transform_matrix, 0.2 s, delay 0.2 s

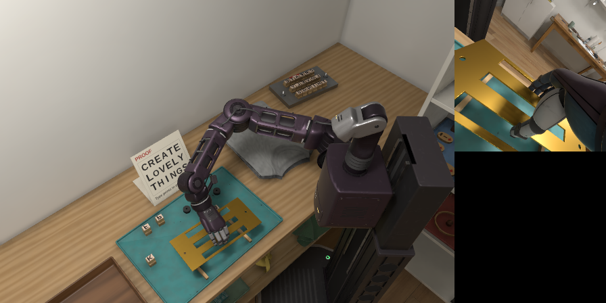R 426 48 91, -3 -4 -100, -66 75 -1, 63, tips 13 0 105, 18 76 106, 3 76 105, -11 76 102, -23 74 92. Base. Camera 384 696 1246, 1 -65 -76, -100 -3 1
matrix: -0.751 -0.660 -0.031 0.426 -0.659 0.751 -0.036 0.048 0.047 -0.006 -0.999 0.091; gripper: 0.063; thumb: 0.013 0.000 0.105; index: 0.018 0.076 0.106; middle: 0.003 0.076 0.105; ring: -0.011 0.076 0.102; little: -0.023 0.074 0.092
base: 0.000 0.000 0.000

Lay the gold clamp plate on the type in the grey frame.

matrix: -0.901 -0.433 -0.039 0.436 -0.432 0.902 -0.022 -0.025 0.044 -0.003 -0.999 0.164; gripper: 0.049; thumb: 0.013 0.011 0.105; index: 0.018 0.071 0.105; middle: 0.003 0.073 0.105; ring: -0.011 0.074 0.102
